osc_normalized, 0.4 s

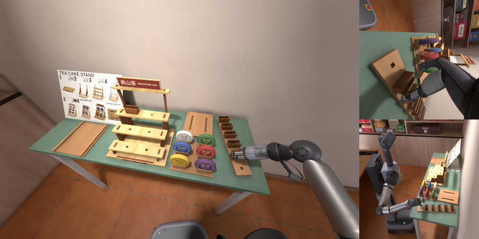R 369 -313 72, 50 -3 -87, 7 100 0, 78, tips 13 -6 104, 20 84 105, 5 85 105, -9 33 55. Base. Head -5 45. Camera 131 -10 560, 70 -6 -71, -9 -100 0

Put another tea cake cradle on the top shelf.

[0.131, -0.009, -0.211, -0.012, 0.001, 0.015, -0.62, -0.001, 0.051, 0.000, 0.000, -0.031, 0.000, -0.001, -0.041, 0.000, 0.000, 0.000, 0.000, 0.000, 0.000, 0.000, 0.000, 0.000]
